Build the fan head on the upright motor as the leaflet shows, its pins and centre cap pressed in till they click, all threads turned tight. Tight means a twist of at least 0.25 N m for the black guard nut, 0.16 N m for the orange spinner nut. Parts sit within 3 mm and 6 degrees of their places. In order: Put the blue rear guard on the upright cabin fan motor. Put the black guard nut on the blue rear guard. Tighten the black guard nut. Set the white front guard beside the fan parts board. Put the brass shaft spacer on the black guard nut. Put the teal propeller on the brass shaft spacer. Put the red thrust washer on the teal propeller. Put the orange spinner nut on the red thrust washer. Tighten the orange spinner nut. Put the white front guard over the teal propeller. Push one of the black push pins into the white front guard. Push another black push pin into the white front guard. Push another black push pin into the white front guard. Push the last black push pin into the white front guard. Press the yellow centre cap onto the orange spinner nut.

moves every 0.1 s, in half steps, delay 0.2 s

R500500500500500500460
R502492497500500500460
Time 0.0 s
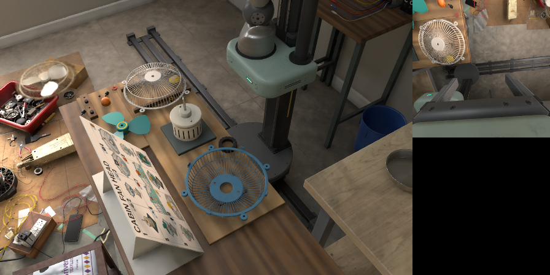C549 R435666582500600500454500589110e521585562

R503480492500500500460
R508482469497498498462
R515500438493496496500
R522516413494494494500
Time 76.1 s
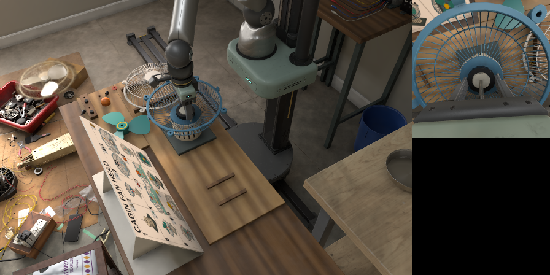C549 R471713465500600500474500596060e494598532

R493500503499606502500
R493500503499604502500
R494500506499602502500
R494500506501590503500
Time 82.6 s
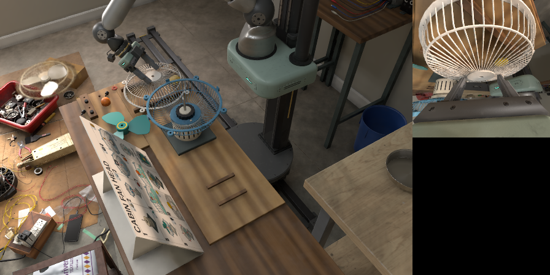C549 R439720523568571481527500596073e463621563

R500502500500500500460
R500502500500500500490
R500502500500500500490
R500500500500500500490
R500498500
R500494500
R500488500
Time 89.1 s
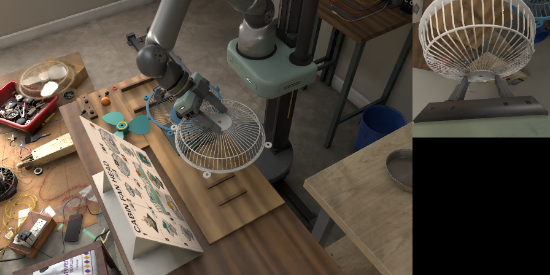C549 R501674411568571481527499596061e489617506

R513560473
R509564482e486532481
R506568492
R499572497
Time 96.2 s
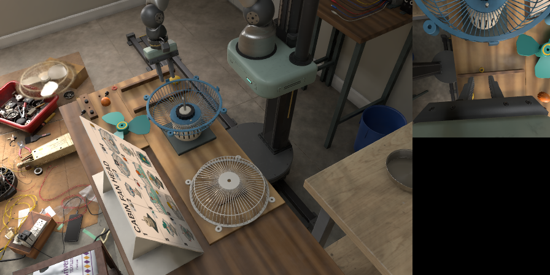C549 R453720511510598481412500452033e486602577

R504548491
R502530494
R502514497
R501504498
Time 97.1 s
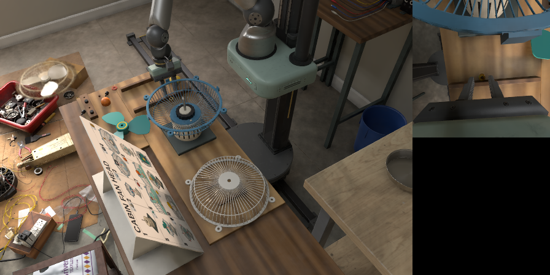C549 R455732508510598481412500452033e478607572

R499526494
R502520497
R502516497
R501514498
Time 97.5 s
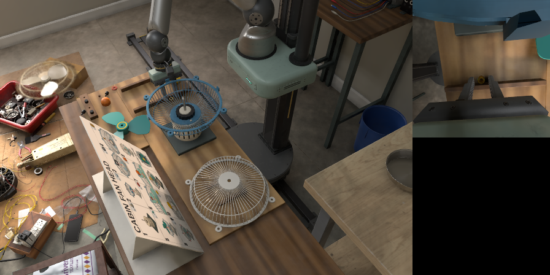C549 R455737508511598482412501452033e475609570

R501508498
hold
hold
hold
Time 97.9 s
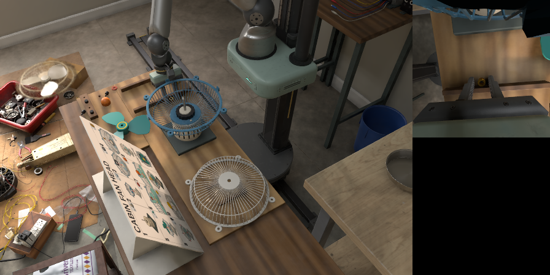C549 R455739507510598482412500452033e473610568

R500500500500500500468
hold
hold
hold
R500488500
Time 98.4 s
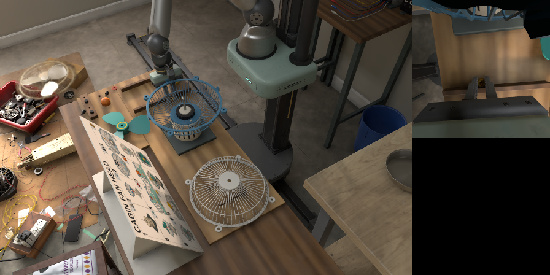C549 R455739507510598482412500452016e473610568

R500468500
R500442500
R498418499
R500404500
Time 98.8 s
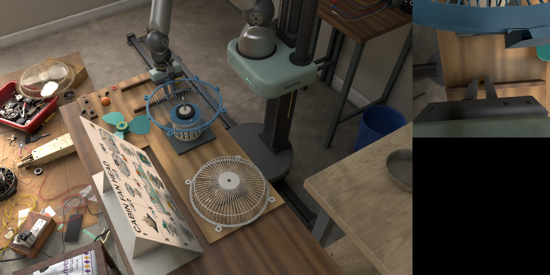C549 R455734507510598482412500452016e475609570

R501396498
R504398491
R506404480
R512414467
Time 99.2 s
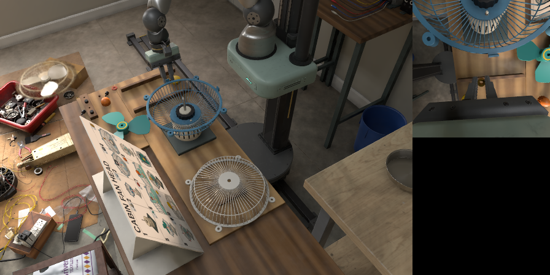C549 R455710507510598482412500452016e492597575

R519422453
R522434438
R527442424
R530450415
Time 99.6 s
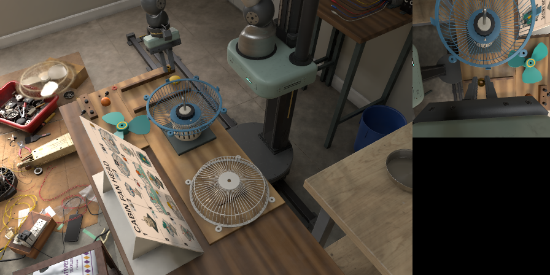C549 R459693497510598482412500452016e501592570

R534454410500500500500e492500461
R534470410e481506461
R533494414
R528518425
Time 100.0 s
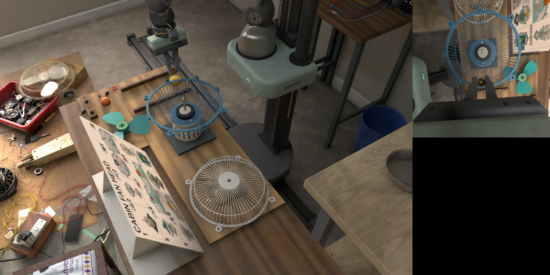C549 R466683478510598483412501452016e500591561

R522536442
R513540463
R507534483
R503522495
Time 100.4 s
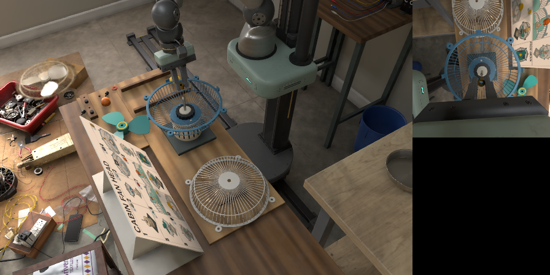C549 R471688465510598482412501452016e494594554

hold
hold
hold
hold
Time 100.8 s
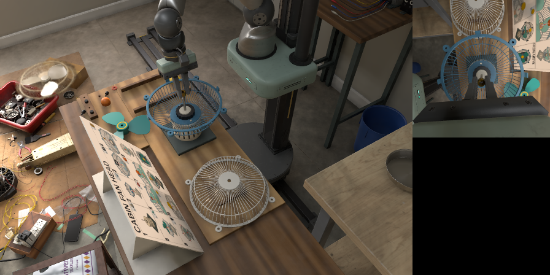C549 R472692464510598482412501452016e492596552

hold
R499506502
R499514502
R500516500
R500514500
hold
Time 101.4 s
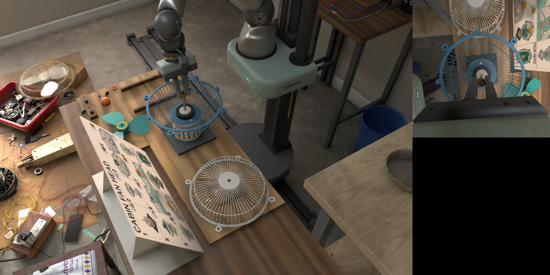C549 R472695464510598482412501452016e491597551

hold
R500500500
hold
R500502500
R500516500
R500530500
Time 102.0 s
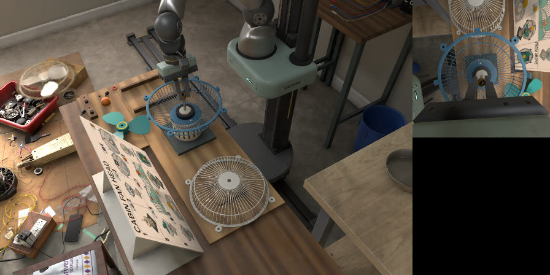C549 R471696464510598482412501452016e490597551

R500540500
R500542500
R500538500
R500530500
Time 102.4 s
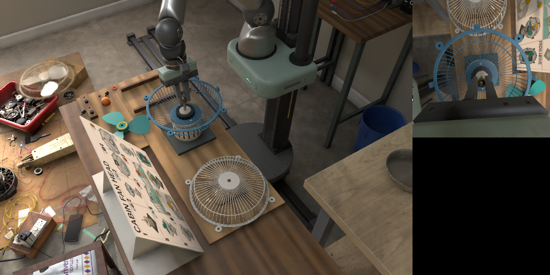C549 R472703464510598482412501452016e487599549

R499522502
R499514502
R499508502
hold
